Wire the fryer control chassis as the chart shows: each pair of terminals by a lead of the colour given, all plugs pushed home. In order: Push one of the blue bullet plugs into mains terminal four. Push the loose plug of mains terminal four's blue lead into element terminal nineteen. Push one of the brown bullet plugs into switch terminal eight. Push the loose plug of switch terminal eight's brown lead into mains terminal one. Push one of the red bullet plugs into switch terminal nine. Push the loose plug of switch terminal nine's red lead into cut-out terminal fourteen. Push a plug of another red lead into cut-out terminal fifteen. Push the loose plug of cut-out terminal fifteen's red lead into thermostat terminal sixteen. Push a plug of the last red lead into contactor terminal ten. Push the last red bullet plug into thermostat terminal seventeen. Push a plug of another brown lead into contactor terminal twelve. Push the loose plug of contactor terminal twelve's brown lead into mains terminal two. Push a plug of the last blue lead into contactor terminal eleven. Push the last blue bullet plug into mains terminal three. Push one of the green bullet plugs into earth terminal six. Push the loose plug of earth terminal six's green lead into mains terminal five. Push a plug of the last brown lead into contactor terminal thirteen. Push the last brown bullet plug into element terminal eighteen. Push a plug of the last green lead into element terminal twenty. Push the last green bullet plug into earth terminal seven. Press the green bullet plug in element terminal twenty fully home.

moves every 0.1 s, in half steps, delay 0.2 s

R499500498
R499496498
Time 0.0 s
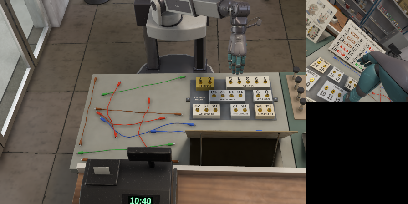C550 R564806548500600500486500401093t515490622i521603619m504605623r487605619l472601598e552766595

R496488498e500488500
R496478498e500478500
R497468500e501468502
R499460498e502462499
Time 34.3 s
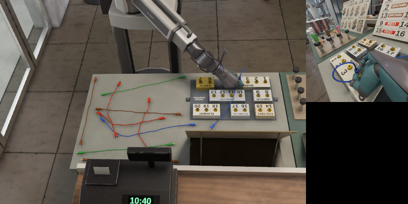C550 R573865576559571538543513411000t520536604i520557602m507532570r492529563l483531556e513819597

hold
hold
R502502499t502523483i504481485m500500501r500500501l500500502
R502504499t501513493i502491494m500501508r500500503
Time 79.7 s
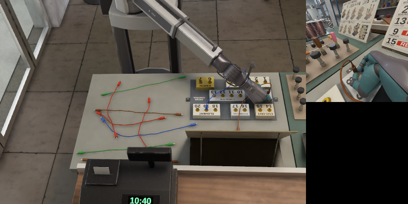C550 R602867550559573534542508410000t521537604i519556602m507533571r492529565l483531557e542822574

Rt499494500i499506502m500500501r500500501l500500501
Rt498490502i498511503m500502505r499501506l500501505
Rt496490502i498508502m500502510r499501507l500500505
R500506503503500497500t498497500m500501506r499503514l500501509
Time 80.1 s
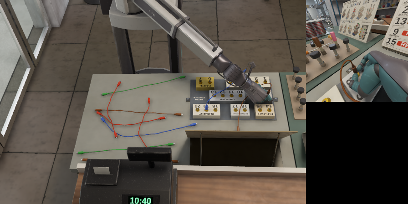C550 R602867550558574534542508410000t520532604i519561603m507533571r492528564l483531557e542822574

Rt499502499m499502509r499504512l500500505
Rr499504511l500500508
Rm500501506r500504509l500501507
Rm500501503r500503507l500502507
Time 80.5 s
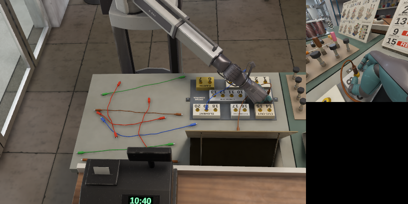C550 R602867550558574534542508410009t518527604i518567605m506535582r491531576l483531565e542822574

R501504502m500501502l499502506
R504496502504500502500l498502505
R504490502505500503500l498502505
R500486500505498503500l500501501
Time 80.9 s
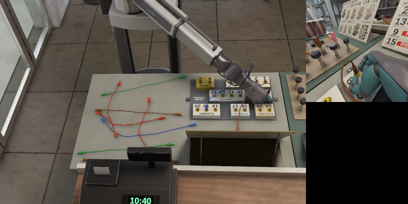C550 R602867550558574534542508410008t518528604i518567605m506536586r491533580l483532571e542822574

R497486500503498503500r500498496l501499497
R497490500501500502500r500497495
R499496498r500498495
Rl500500499
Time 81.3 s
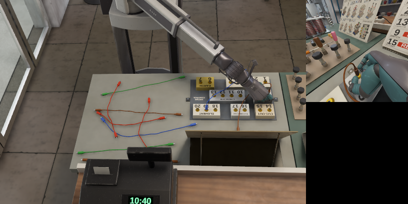C550 R603864551555575536543512410009t518528604i518567605m506536586r491533582l482533572e543818573

hold
Rt500503500i500498500
R499500498500500503500t500505500i501496500
hold
Ri501496500
